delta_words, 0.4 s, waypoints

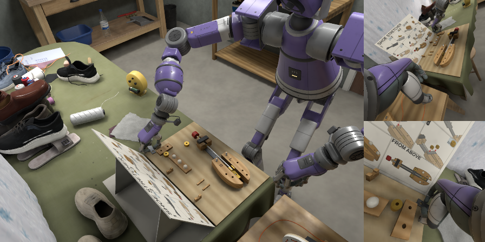R -194 850 743, -2 100 -1, -86 -2 -52, 5, tips 18 32 106, 18 61 108, 7 44 67, -10 41 59. L 280 724 472, 0 100 0, 100 0 -4, 42, tips 15 -18 124, 24 -75 126, 6 -75 125, -10 -40 66. Base. Camera 1595, -5 68 73, 100 8 0

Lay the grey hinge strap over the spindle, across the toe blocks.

R right 18 up 29 near 5 ccw 6 close 5t500503498i501494498m500500497r500500498 L right 0 open 1t500500500i500500500m500500500r500500499
